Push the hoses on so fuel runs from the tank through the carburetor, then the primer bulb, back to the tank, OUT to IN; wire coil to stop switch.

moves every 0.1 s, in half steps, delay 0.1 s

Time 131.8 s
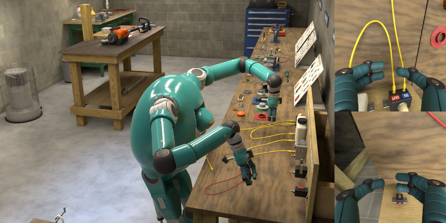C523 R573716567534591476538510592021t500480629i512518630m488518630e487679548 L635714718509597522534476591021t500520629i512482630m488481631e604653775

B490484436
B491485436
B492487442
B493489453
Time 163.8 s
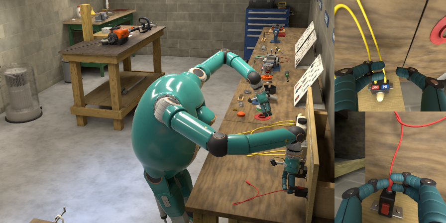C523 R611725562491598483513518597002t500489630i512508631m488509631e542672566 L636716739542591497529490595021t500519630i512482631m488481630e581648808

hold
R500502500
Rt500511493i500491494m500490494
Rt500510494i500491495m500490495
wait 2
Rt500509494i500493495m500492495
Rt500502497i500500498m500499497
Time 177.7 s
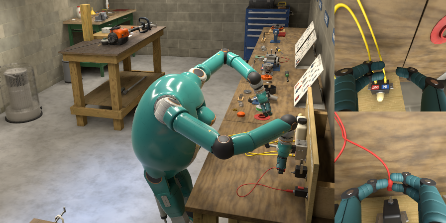C523 R614723600497600507531494595003t500488629i512508631m488509631e547677571 L636716739542591497529490595021t500519630i512482631m488481630e581648808

hold
hold
R507502496500494500500
R513504494499488498500
R515504495501484496500
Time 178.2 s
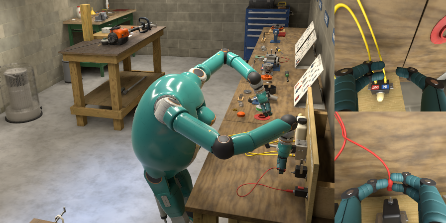C523 R615724600497600507529494596003t500488629i512508631m488509631e547677572 L636716739542591497529490595021t500519630i512482631m488481630e581648808

R515502495501484496500
R513502496
R511504496
R510504497
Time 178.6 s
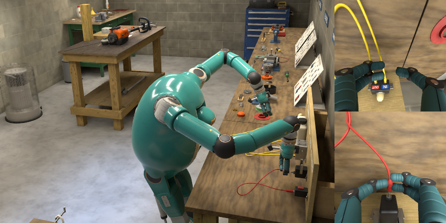C523 R618724599499600507519494598003t500488629i512508631m488509631e549677573 L636716739542591497529490595021t500519630i512482631m488481630e581648808

R508504498
R506502498
R504502499
R503502497
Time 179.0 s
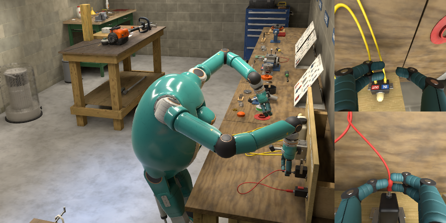C523 R620725598499600507519494598003t500488629i512508631m488509631e550677574 L636716739542591497529490595021t500519630i512482631m488481630e581648808

R506502498
R508500498t500511493i500490494m500490495
R508500498t500513492i500489493m500489494
R510500497t500514491i500488492m500488493
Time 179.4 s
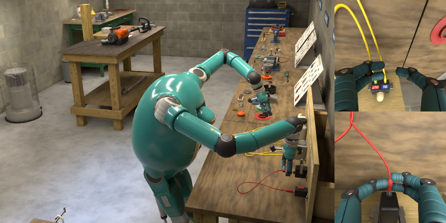C523 R621725598499600507519494598003t500488629i512508631m488509631e550677574 L636716739542591497529490595021t500519630i512482631m488481630e581648808

R511502496
R513502496
R515500495
R517500494
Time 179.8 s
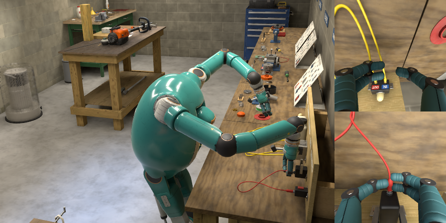C523 R621725598499600507519494598003t500489629i512508631m488509631e551677575 L636716739542591497529490595021t500519630i512482631m488481630e581648808

R519500494
R521500493
R517500494500500500500
hold
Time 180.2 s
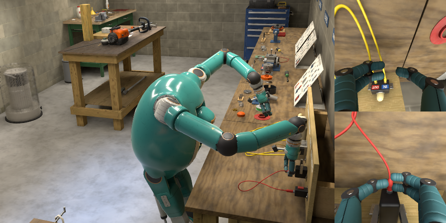C523 R623725597498600507519494598003t500489629i512508631m488509631e552676576 L636716739542591497529490595021t500519630i512482631m488481630e581648808

hold
hold
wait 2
R511500496
R508500498
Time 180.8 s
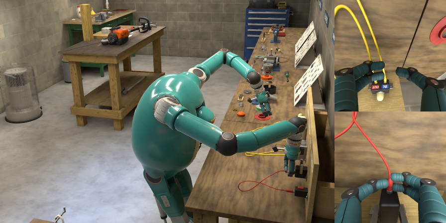C523 R623725597498600507519494598003t500489629i512508631m488509631e552676576 L636716739542590497529490595021t500519630i512482631m488481630e581648808

R504500499
R500500500
R500500500
hold
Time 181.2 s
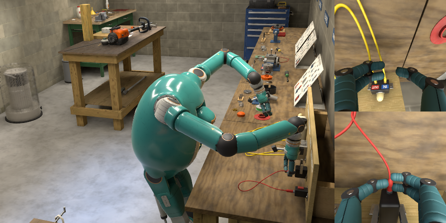C523 R622725597499600506519494598003t500489629i512508631m488509631e552677575 L636716739542591497529490595021t500519630i512482631m488481630e581648808

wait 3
Rt500512493i500490493m500490494
Rt500504496i500498496m500497497
Rt500495500i500507498m500506499
Rt500492501i500510499m500509500
Rt500491502i500510500m500509501
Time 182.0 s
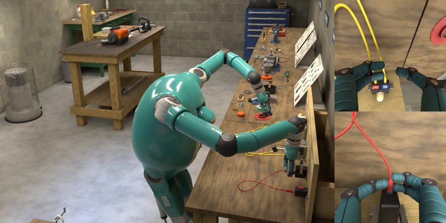C523 R622725597499600507519494598006t500488628i512510630m488511630e552677575 L636716739542591497529490595021t500519630i512482631m488481630e581648808

Rt500495501i500506501m500505501
Rt500499500i500502500
hold
Ri500499500
hold
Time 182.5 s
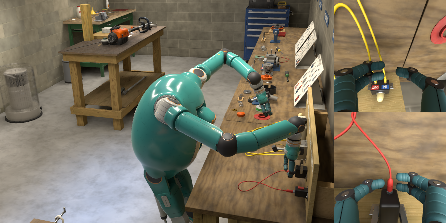C523 R622725597499600507519494598021t500481630i512518630m488519631e552677575 L636716739542591497529490595021t500519630i512482631m488481630e581648808

R499500498
hold
R501500497
R501500497
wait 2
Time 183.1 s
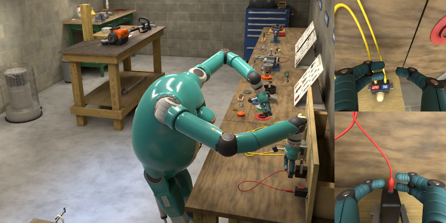C523 R622725597499600507519494598021t500481630i512518630m488519631e552676575 L636716739542591497529490595021t500519630i512482631m488481630e581648808

R497488499t500491500i500509500m500508500
R494476500t500484503i500517505m500517505
R475466506499500498500t500483508i500520511m500520511
R451464512497502497500t500486510
R429472508492504488500e438490446
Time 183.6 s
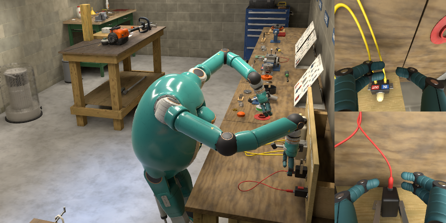C523 R620720597499600507519494598049t500467633i512533636m488533636e550675573 L636716739542591497529490595021t500519630i512482631m488481630e581648808

R413484503489506480500i500502502
R407494480486508477500
R415498452486510475500
R424500434486510475500
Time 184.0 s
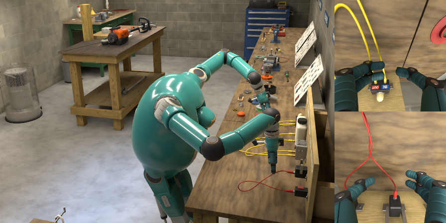C523 R603716597513599497523500597065t500459641i512540642m488540642e533673561 L636716739542591497529490595021t500519630i512482631m488481630e581648808

R430500428484508478500
R438502432485508480500
R447502440486508482500
R460500456489506487500
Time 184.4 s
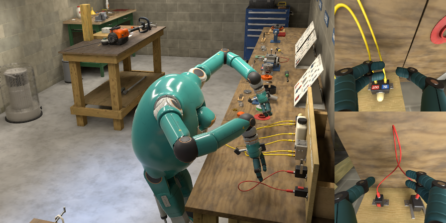C523 R587716582529594484530507595065t500459641i512540642m488540642e507667552 L636716739542591497529490595021t500519630i512482631m488481630e581648808

R474500473493502492500
R489500487
hold
hold
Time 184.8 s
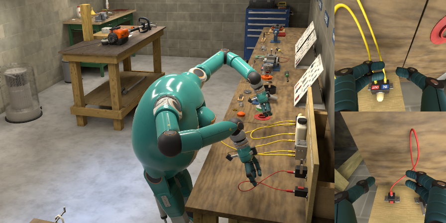C523 R581716574536591477533510594064t500459641i512540642m488540642e496661551 L636716739542591497529490595021t500519630i512482631m488481630e581648808

hold
hold
hold
hold
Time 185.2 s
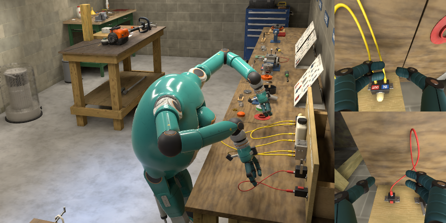C523 R581716574536591477533510594064t500459641i512540642m488540642e496661551 L636716739542591497529490595021t500519630i512482631m488481630e581648808

hold
hold
hold
hold
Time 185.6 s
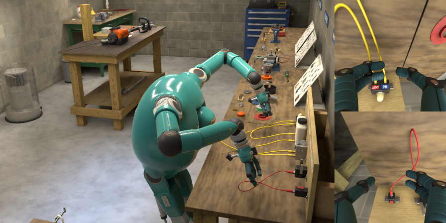C523 R581716574536591477533510594064t500459641i512540642m488540642e496661551 L636716739542591497529490595021t500519630i512482631m488481630e581648808

done
